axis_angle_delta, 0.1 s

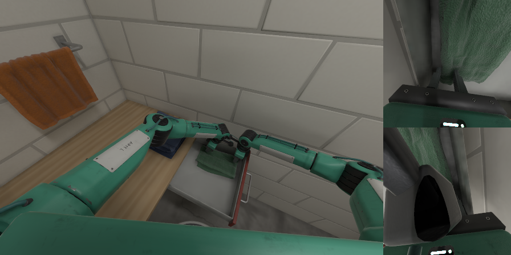R 570 -244 729, 3 4 -100, 90 -43 1, 30. L 635 -75 724, 11 24 -96, -90 43 0, 31. Base. Camera 136 3 1453, 68 5 -73, 7 -100 0

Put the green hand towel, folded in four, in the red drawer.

right position: 0.0 0.0 1.7
left position: 0.0 -0.1 1.7; rotation: -0.99 -0.10 0.11 0.1
base: 0.0 0.0 0.0
